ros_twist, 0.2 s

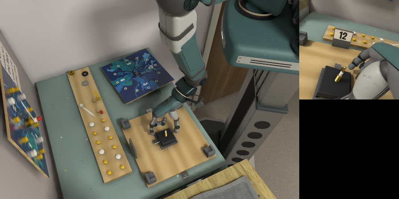R 292 290 40, -12 41 -91, 96 29 0, 47, tips 15 4 124, 15 89 125, 6 43 74. Base. Camera 254 742 840, 12 -59 -80, -98 -19 -1

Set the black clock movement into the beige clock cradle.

twist: {linear: {x: 0.000, y: 0.001, z: 0.122}, angular: {x: 0.00, y: 0.00, z: 0.00}}
gripper: {position: 0.048}
thumb: {thumb_x: 0.000, thumb_y: 0.000, thumb_z: 0.000}
index: {index_x: 0.000, index_y: 0.000, index_z: 0.000}
middle: {middle_x: 0.000, middle_y: 0.000, middle_z: 0.000}
cmd_vel: {linear: {x: 0.000, y: 0.000}, angular: {z: 0.00}}
